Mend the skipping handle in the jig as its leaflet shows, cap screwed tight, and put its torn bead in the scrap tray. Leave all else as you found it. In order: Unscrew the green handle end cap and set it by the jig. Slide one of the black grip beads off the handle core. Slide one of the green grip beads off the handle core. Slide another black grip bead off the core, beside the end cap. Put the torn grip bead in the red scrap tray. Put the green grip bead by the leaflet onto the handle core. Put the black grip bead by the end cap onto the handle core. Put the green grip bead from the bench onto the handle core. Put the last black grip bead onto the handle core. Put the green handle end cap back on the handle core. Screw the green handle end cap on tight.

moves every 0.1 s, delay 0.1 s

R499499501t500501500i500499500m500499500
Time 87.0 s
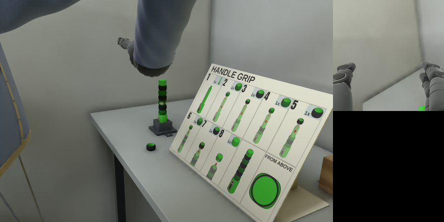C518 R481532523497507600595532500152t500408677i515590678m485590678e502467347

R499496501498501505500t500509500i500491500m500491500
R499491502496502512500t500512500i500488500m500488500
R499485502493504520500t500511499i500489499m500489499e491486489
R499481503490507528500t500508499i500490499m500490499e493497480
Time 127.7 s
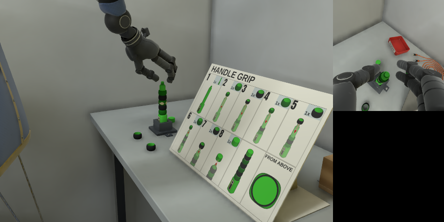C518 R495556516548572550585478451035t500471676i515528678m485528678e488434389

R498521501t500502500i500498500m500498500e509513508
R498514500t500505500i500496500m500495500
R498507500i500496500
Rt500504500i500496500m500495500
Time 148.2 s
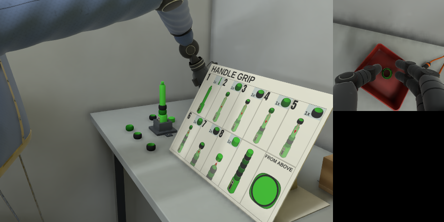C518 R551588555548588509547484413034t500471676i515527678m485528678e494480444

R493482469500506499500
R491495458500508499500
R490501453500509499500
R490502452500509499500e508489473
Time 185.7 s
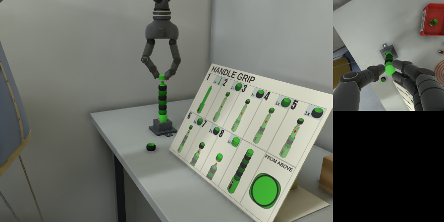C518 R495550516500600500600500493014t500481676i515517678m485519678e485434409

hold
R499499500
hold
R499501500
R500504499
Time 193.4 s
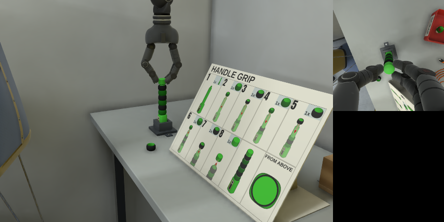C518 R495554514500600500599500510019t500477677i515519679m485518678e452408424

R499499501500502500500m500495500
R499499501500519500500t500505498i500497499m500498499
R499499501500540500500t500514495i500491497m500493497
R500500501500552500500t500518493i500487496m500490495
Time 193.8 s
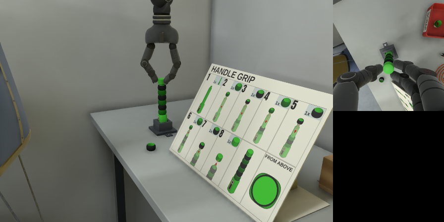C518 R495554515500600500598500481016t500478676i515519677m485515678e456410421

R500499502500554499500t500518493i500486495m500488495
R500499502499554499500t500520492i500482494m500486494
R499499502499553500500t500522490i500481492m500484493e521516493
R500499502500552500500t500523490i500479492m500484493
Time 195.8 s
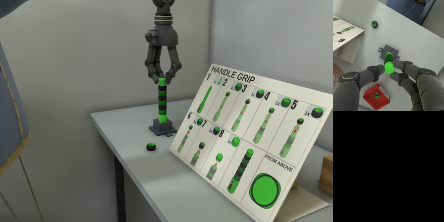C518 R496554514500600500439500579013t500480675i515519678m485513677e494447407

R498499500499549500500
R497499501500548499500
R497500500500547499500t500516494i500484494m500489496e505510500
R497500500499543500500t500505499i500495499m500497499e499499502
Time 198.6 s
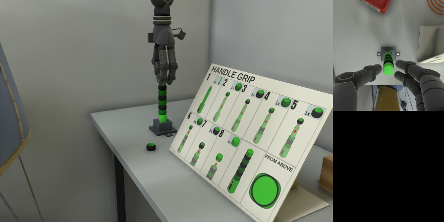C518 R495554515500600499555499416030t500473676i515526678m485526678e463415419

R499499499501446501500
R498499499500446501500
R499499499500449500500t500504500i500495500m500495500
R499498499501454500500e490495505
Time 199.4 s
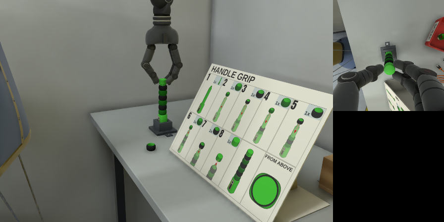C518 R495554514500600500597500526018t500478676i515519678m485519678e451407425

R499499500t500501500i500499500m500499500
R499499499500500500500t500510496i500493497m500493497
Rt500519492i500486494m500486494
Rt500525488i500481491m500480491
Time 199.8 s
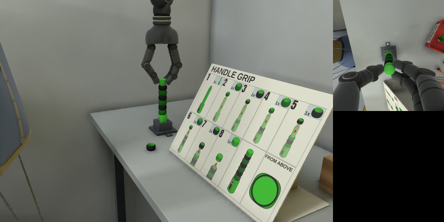C518 R495554514500600500596500526015t500480676i515517678m485517678e451407425

Ri500482492m500481492
Ri500482493m500480492
R499499501500505500500
R499499501500525500500
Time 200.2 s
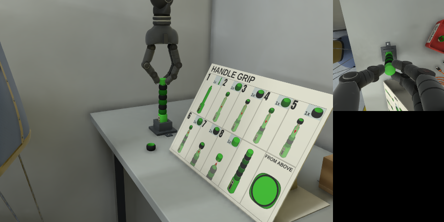C518 R495554514500600500597500524013t500481675i515517677m485517678e451408425

R499499501500545500500
R499499502500553500500
R499499502499554500500
R500499502499554500500
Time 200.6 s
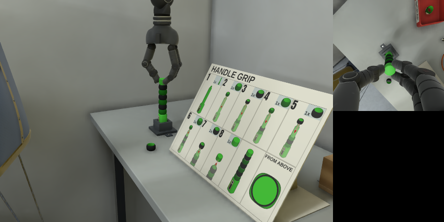C518 R495554515500600500588500453013t500481675i515517677m485517678e461413419

R500499502500553499500
R500499501500552499500e521516492
R500500500499552500500
R499499501499552500500
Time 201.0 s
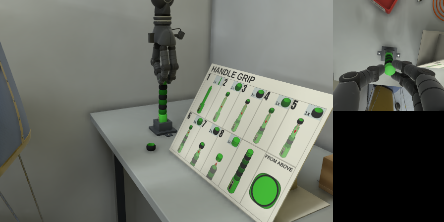C518 R495554515500600500528500404013t500481675i515516677m485517678e471420415

R500499501500551500500
R501500500500551500500e518518495
R500500500499552500500
R499499501499552499500
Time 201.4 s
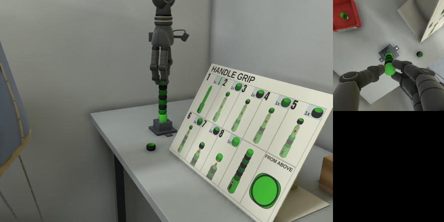C518 R496554515500600500453500412013t500481675i515516677m485517678e479428412

R500499500499551500500
R500499499499551500500
R500499499499550500500e514517497
R499500500500549499500
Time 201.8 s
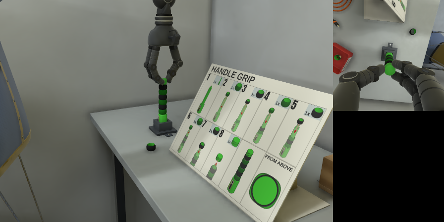C518 R496555515499600500405499469013t500481675i515517677m485517678e486436409

R499499500500550499500
R498499499499550500500e512518498
R499500499499550500500
R498499500499550500500
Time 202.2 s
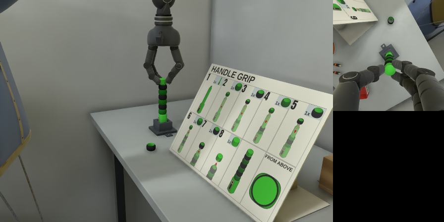C518 R496555514500600500409500542013t500481675i515517677m485517678e491443407

R498500500500550500500e510516499
R498499500500549500500
R498499499499549500500
R498499500499548500500
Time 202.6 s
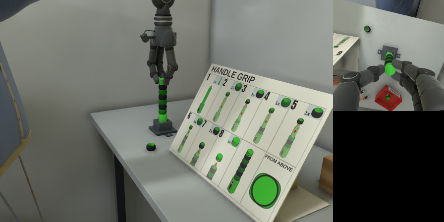C518 R496555514500600500462500592013t500481675i515517677m485517678e496450406

R498500501499546500500t500513495i500490497m500489496e503505501
R497499501500542500500t500501500i500499500m500499500e500500501
Rt500499500i500501500m500501500
R499500500500487500500t500498500i500502500m500502500
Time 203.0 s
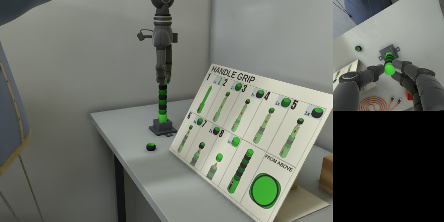C518 R495555514500600500516500599016t500479676i515518678m485518678e497452406

R501500500500461500500t500497499i500504499m500503499
R500499501500451500500t500495500i500507500m500507500
R500499501500450500500t500494500i500508500m500508500e491485503
R500499502500450500500t500497501i500505501m500506501
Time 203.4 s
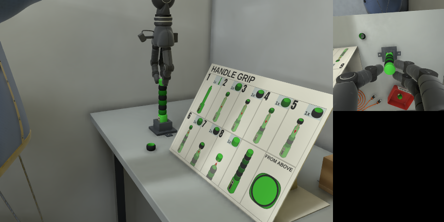C518 R496555514500600500452500588027t500474676i515524678m485524678e494447407

R500498501500450500500t500498501m500502500
R500499501501450500500e489485502
R500499501501451500500
R499498502501451500500
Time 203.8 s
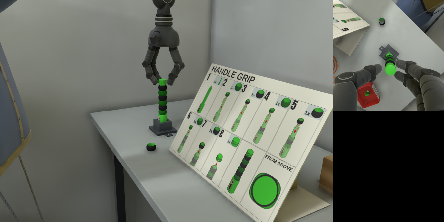C518 R496555514500600500405500532031t500472677i515527678m485526678e489439408

R499498502500450500500
R499499502500450499500e486483506
R498499502501450500500
R498499501501449500500e485483505
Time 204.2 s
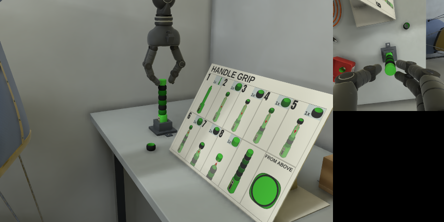C518 R496555515500600500409500458031t500472677i515527678m485526678e483432411

R499499501500448500500
R498498501500448500500
R498499501501448500500
R498499500501448500500e483483507
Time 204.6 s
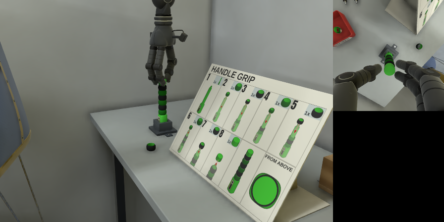C518 R496555515500600500465500406031t500472677i515526678m485526678e475424414

R497499500501449500500
R497498501501449500500
R498499500500448500500e480485509
R498499499500447500500
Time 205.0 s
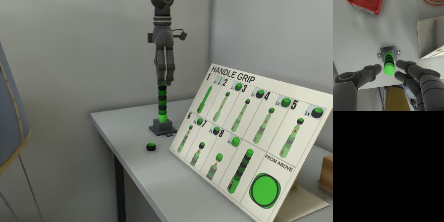C518 R495555515500600500541500409031t500472677i515526678m485526678e466417418

R498499499501447500500
R498498499501447500500e478486510
R499498499500446500500
R499498499500447500500t500505500i500495500m500495500
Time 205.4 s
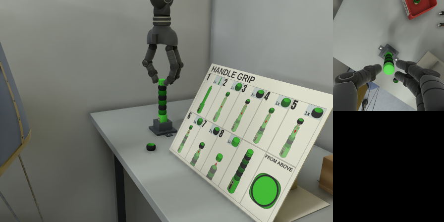C518 R495555515500600500594500466031t500472677i515526678m485526678e455410423

R499499499500452500500e493497504
R499499499500457500500t500505500i500495500m500495500
R500500498500464501500t500505500i500495500m500495500e500500500
R499499499500479501500t500505500i500495500m500495500
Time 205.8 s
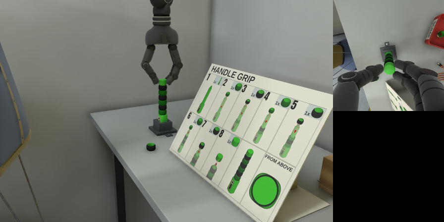C518 R495555514500600500595500531020t500478677i515521678m485521678e452408425

Rt500505500i500494500m500495500
Rt500506497i500495498m500496498
Rt500516493i500488495m500489495
Rt500525488i500482492m500482492
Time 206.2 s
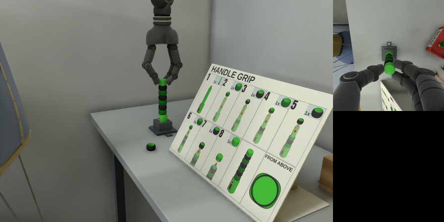C518 R495555514500600500593501536015t500480676i515519678m485518677e452408425

Rt500525488i500481492m500482493
R499498501i500480492m500482493
hold
hold
R499498501500522499500
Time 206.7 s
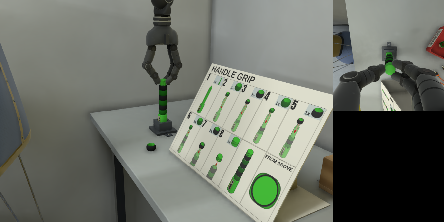C518 R495555514500600500593501536013t500482676i515518678m485517677e452408425

R498498502500544499500t500525488i500479491m500481493
R499499501500552500500
R500499501500552500500
R500499502500553500500
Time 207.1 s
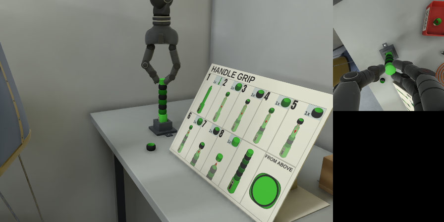C518 R495554515500600500597500475013t500482676i515518678m485517677e462414419

R499499502499553500500
R500499502499553500500
R500499501499553499500e520517494
R500499501499552499500
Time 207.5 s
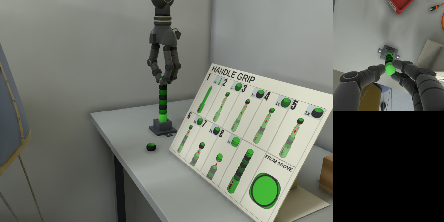C518 R495555515499600500550500413013t500482676i515518678m485517677e472421415

R500499501500552500500
R500499501500553500500e520519493
R500500500499552500500
R500500500499551499500
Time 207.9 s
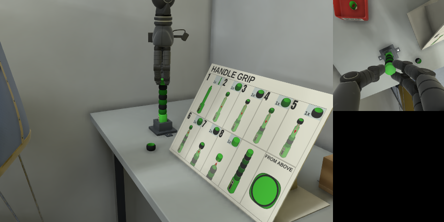C518 R496555515500600500474500403013t500482676i515518678m485517677e480429412

R500499500499550499500
R500499500500550500500e515518496
R499499499500550500500
R499499499499551500500
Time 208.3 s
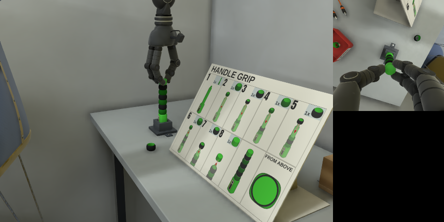C518 R496555515500600501415500448013t500482676i515518678m485517677e487436409

R499500500499550500500
R499500500499545500500e510515498
R499500499500540500500e501502500
R499499499500537499500e497496501
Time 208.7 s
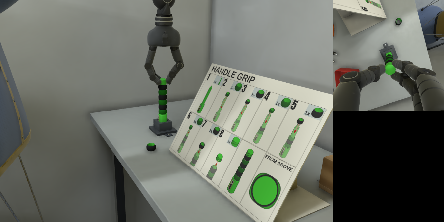C518 R496555515499600500401499516013t500482676i515518678m485517677e490441408

R498499500499534499500
R498499500499531500500
R499499500500530500500e500500500
R499499500500530500500e495493500
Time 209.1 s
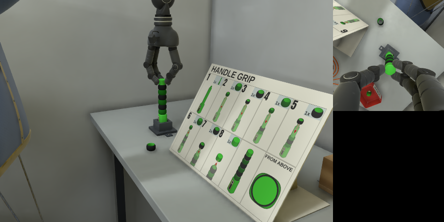C518 R496555514500600500421500561013t500482676i515518678m485517677e490442408

R498499500500530500500
R498499500500530500500e506508499
R499499500500530500500e500499500
R498499500500529500500e496494502
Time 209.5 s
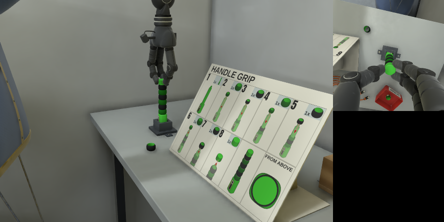C518 R496555514500600500456500590013t500482676i515518678m485517677e490442408

R498499500499525500500
R499499500500515500500
hold
R499499500
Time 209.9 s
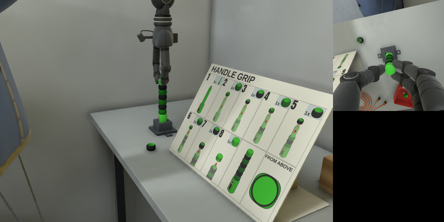C518 R496555514500600500484500599013t500482676i515518678m485517677e491442407

hold
hold
Rt500524488m500482492
Rt500512496i500490497m500491497
Rt500499500i500500501m500500501
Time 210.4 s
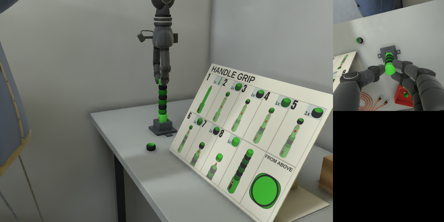C518 R496555514500600500484500599013t500482676i515518678m485517677e491442407

Rt500498500i500502500m500502500
Rt500498500i500503500m500503500
Rt500497499i500504499m500504499
hold
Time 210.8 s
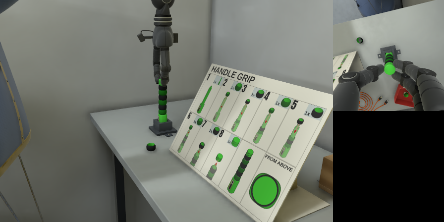C518 R496555514500600500484500599019t500479676i515521678m485519678e491442407

hold
Rt500499500m500502500
R499499501500501500500t500497501i500503501m500504501
R499499501500503500500t500496501i500503500
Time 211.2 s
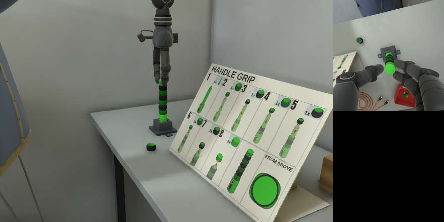C518 R496555514500600500485500599025t500476676i515524678m485523677e491442407

hold
R499499500500499500500i500501500
R499499500500487500500m500501500e495494503
R499498501500471500500
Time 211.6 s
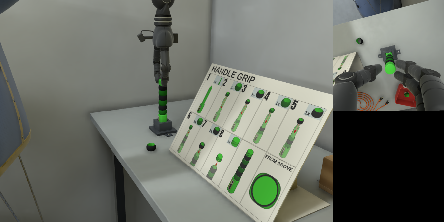C518 R496555514500600500479500598030t500473676i515526678m485525678e490441407

R499498501500461499500
R500498501500459500500t500501500i500499500m500499500
R500498501500459500500t500505500i500495500m500495500e489486504
R500498501500459500500
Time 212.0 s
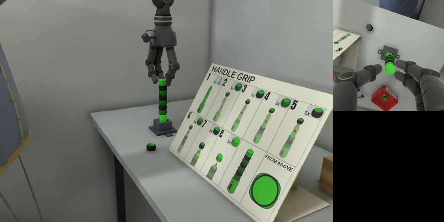C518 R496555514500600500427500569028t500474676i515525678m485524678e485435409

R499498501500470500500t500505500i500495500m500495500
R499498501500487500500t500505500i500495500m500495500
Rt500505500i500495500m500495500
Rt500499500i500498500m500499500
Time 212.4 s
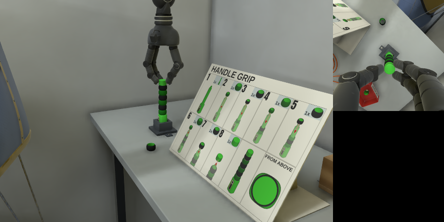C518 R496554514500600500412500547018t500479677i515520679m485520679e483432410

Rt500510496i500492497m500492497
R499500500500508500500t500521490i500485493m500484493
R499500500500521500500t500528486i500480491m500479491e507508498
R499499500500530499500t500526488
